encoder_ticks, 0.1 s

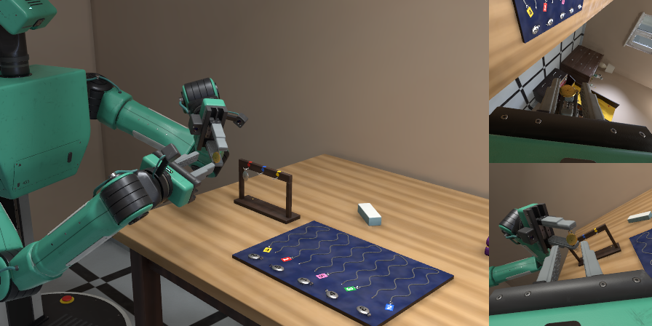R joints 51 14 -7 79 -77 81 -27, 706 -115 988, 8 100 3, 91 -6 -41, 32. L joints 64 13 -41 98 -135 68 113, 712 -53 992, 64 -65 -41, 40 -17 90, 32. Torso joints 435. Camera 1348 -1061 1366, -47 82 -31, 87 49 -1
2631,2205,1969,2949,1176,2971,1745,32,2780,2192,1583,3160,514,2823,3339,32,435

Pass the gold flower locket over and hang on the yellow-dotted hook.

2632,2196,1959,2954,1164,2957,1746,29,2780,2192,1583,3160,515,2823,3339,28,435
